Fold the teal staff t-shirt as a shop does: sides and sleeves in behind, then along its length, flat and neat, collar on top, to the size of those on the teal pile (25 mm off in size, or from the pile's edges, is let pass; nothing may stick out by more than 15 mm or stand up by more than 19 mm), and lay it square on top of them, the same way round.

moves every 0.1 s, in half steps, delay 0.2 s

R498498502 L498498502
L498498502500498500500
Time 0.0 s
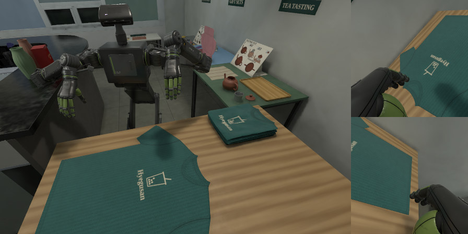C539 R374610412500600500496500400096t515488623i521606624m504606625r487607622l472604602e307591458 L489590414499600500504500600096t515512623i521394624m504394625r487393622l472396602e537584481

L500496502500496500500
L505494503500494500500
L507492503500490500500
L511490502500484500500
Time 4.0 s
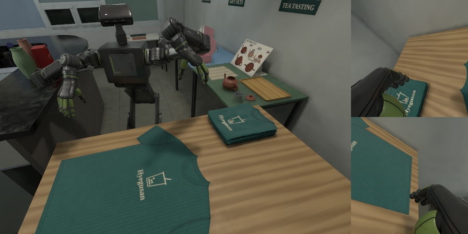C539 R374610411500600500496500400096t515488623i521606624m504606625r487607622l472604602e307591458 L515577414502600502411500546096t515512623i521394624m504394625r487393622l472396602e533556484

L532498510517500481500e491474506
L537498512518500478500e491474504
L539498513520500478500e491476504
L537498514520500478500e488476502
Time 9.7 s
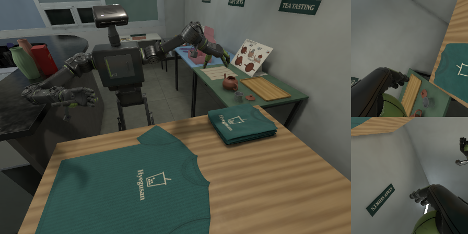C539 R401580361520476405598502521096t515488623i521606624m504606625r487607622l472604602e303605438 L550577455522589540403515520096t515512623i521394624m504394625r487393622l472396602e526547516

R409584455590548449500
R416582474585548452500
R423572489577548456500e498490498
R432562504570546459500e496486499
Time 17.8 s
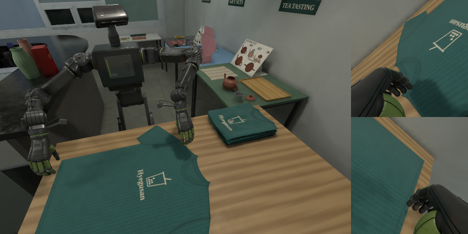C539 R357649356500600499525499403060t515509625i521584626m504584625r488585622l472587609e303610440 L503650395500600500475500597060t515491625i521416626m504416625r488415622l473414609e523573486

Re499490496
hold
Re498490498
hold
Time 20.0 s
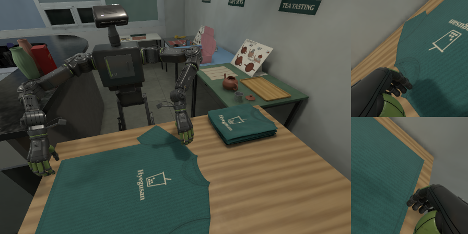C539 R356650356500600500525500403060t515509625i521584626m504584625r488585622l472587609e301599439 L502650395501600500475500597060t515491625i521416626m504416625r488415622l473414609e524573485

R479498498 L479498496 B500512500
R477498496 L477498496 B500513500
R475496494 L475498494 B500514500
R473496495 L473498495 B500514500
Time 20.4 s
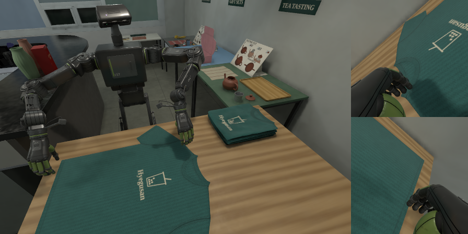C539 R356650356500600500525500403060t515509625i521584626m504584625r488585622l472587609e305599442 L502650395500600500475500597060t515491625i521416626m504416625r488415622l473414609e528573484

R469498495 L471498495 B500515500
R469498495 L469498495 B500516500
R470498493 L468498493e482494479 B500516500
R470496493 L470498493 B500516500
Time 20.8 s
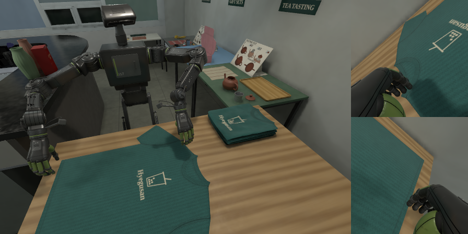C539 R356650356500600500525500403060t515509625i521584626m504584625r488585622l472587609e310598445 L502650395500600500475500597060t515491625i521416626m504416625r488415622l473414609e531573482

R471496495 L470498493 B500515500
R471496495 L473498495 B500515500
R471498495 L473498495 B500515500
R473498497 L475498496 B500514500
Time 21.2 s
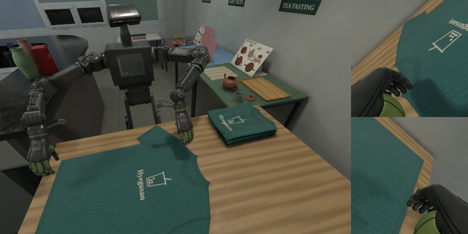C539 R356649356500600500525500403060t515509625i521584626m504584625r488585622l472587609e315598448 L502650395500600500475500597060t515491625i521416626m504416625r488415622l473414609e535573479

R479496496 L477498496 B500512500
R479498496 L479498498 B500511500
R481498497 L479498498 B500510500
R484498499 L484498499 B500508500
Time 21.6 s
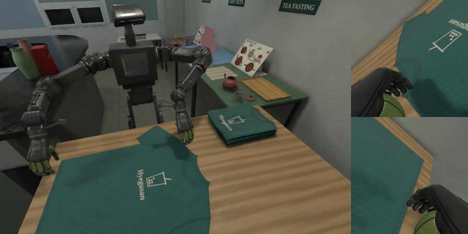C539 R356649356500600500525500403060t515509625i521584626m504584625r488585622l472587609e320598450 L502650395500600500475500597060t515491625i521416626m504416625r488415622l473414609e537573478

R490496500 L489498498 B500507500
R492496499 L492498499 B500505500
R494496501 L494498501 B500503500
hold
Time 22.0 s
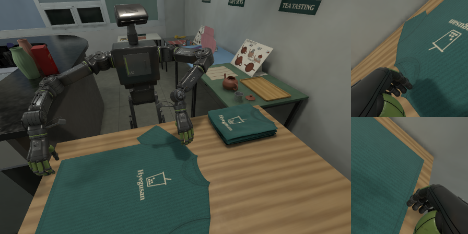C539 R356650356500600500525500403060t515509625i521584626m504584625r488585622l472587609e323598451 L502651395500600500475500597060t515491625i521416626m504416625r488415622l473414609e539573477

hold
hold
hold
Re508522499
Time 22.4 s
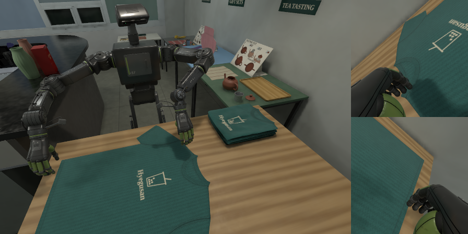C539 R356650356500600500525500403060t515509625i521584626m504584625r488585622l472587609e323598451 L502651395500600500475500597060t515491625i521416626m504416625r488415622l473414609e539573477

Re512536498
Re514540500
Re514536500
Re518538499
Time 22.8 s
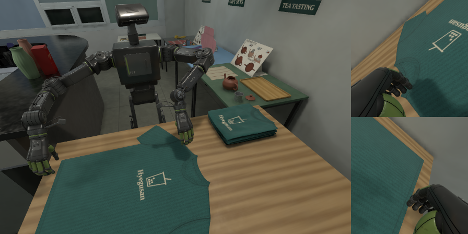C539 R356649356500600500525500403060t515509625i521584626m504584625r488585622l472587609e324604451 L502651395500600500475500597060t515491625i521416626m504416625r488415622l473414609e539574477

Re520538498
R503498504e522536498
Re526538495
Re530538495
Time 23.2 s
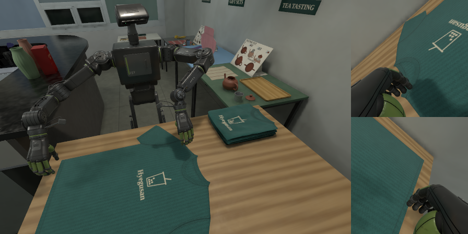C539 R356649356500600500525500403060t515509625i521584626m504584625r488585622l472587609e328612452 L502651395500600500475500597060t515491625i521416626m504416625r488415622l473414609e539573477

Re533538494
R500498502e535536494
Re539536493
R503498504e541532491
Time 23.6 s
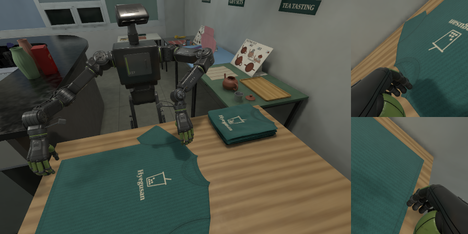C539 R356649356500600499525499403060t515509625i521584626m504584625r488585622l472587609e334620451 L502650395500600500475500597060t515491625i521416626m504416625r488415622l473414609e539573477

Re535524492
hold
hold
R500498502 L500498502
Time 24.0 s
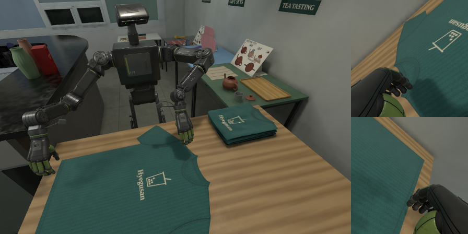C539 R356649356500600499525499403060t515509625i521584626m504584625r488585622l472587609e341626450 L502651395500600500475500597060t515491625i521416626m504416625r488415622l473414609e539573477

R502502502500500500500 L500502502
R504510501 L502510500
R506518501 L502518500
R506526499 L504526499
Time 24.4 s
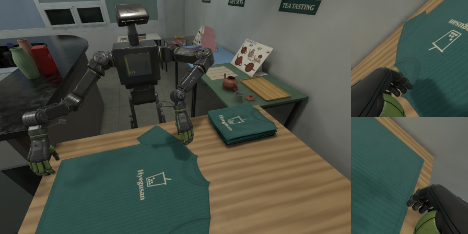C539 R356650356500600500525500403060t515509625i521584626m504584625r488585622l472587609e341626450 L502651395500600500475500597060t515491625i521416626m504416625r488415622l473414609e539574477

R508532499 L504530497
R508534499 L504532497
R508532501500498502500 L502530498
R506528501 L502526498
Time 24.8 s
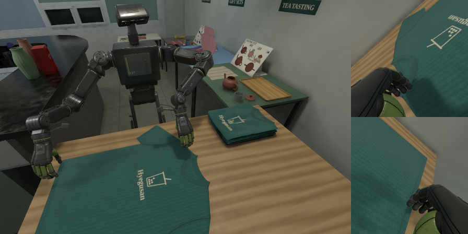C539 R358657355500600500525500403060t515509625i521584626m504584625r488585622l472587609e343628451 L502658394500600500475500597060t515491625i521416626m504416625r488415622l473414609e538578475

R506520501500500500500 L502520498
R504512501 L502512500
R502504502 L502504502
hold
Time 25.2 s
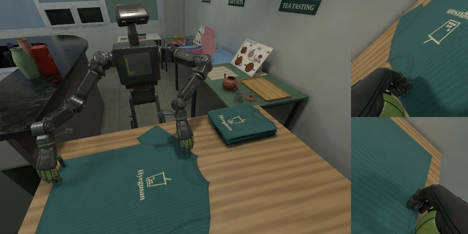C539 R359663355500600500526500403060t515509625i521584626m504584625r488585622l472587609e344630451 L502663393500600500475500597060t515491625i521416626m504416625r488415622l473414609e537582474

hold
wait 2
R502496502 L503498504
hold
R503496504
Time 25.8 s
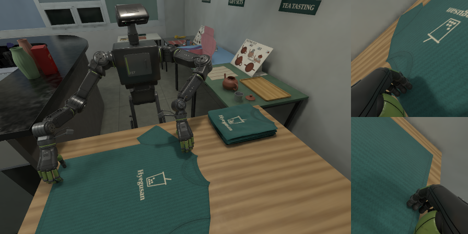C539 R359664355500600500526500403060t515509625i521584626m504584625r488585622l472587609e344630451 L503664393500600500475500597060t515491625i521416626m504416625r488415622l473414609e537582474

hold
hold
R500502502 L500502502
R500506502 L500506502
